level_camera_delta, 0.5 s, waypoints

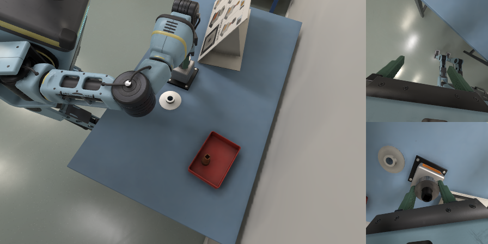R 14 661 592, -1 100 0, -23 0 97, 54. L -190 534 1014, 0 100 0, -3 0 -100, 110. Base. Camera 1616, 2 90 44, 100 -2 0

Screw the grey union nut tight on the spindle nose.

R501499499500546500490 L500500500 B500500500
